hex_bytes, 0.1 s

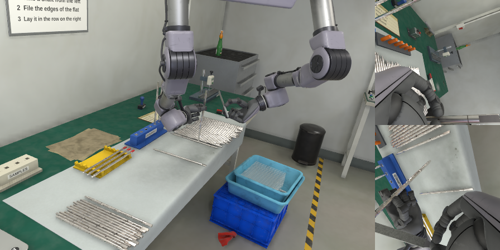R 190 387 1180, -98 -16 -15, -17 98 11, 0, tips 16 34 109, 21 52 110, 5 45 62, -12 43 55, -28 40 51. L 127 425 1286, 89 -19 41, 33 -34 -88, 0, tips 13 -38 108, 21 -53 110, 5 -45 63, -12 -43 56, -28 -40 51. Base. Camera 646, 4 38 93, 99 -11 0

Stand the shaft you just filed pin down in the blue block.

7AD7F87BE83B7F9719FFF8007F28018008008008008008008008008008008008008CD7EF72C83B8957BCFFF800800800800800800800800800800800800800800800800800800
